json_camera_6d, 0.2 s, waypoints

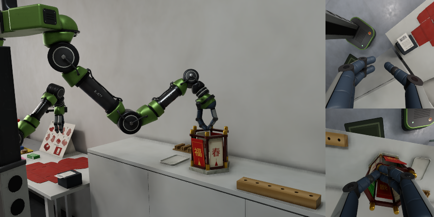R 203 85 1406, 6 99 13, -88 -1 48, 0, tips 0 -8 145, 12 6 146, -12 7 145. L -591 124 1773, 2 100 5, -6 -5 100, 19, tips 0 19 145, 12 -18 147, -12 -18 146. Base. Camera 509, -3 -99 -14
{"right": {"position": [0.203, 0.085, 1.406], "rotation": [-0.479, 0.141, -0.866, -0.876, -0.009, 0.483], "gripper": 0.000, "thumb": [0.000, -0.008, 0.145], "index": [0.012, 0.006, 0.146], "middle": [-0.012, 0.007, 0.145]}, "left": {"position": [-0.591, 0.124, 1.773], "rotation": [-0.998, 0.020, -0.059, -0.060, -0.047, 0.997], "gripper": 0.019, "thumb": [0.000, 0.019, 0.145], "index": [0.012, -0.018, 0.147], "middle": [-0.012, -0.018, 0.146]}, "base": [0.000, 0.000, 0.000]}

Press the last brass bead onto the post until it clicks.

{"right": {"position": [0.205, 0.095, 1.407], "rotation": [-0.480, 0.132, -0.868, -0.876, -0.009, 0.483], "gripper": 0.000, "thumb": [0.000, -0.008, 0.145], "index": [0.012, 0.006, 0.146], "middle": [-0.012, 0.006, 0.146]}, "left": {"position": [-0.591, 0.124, 1.773], "rotation": [-0.998, 0.020, -0.059, -0.060, -0.047, 0.997], "gripper": 0.019, "thumb": [0.000, 0.019, 0.145], "index": [0.012, -0.018, 0.146], "middle": [-0.012, -0.018, 0.146]}, "base": [0.000, 0.000, 0.000]}
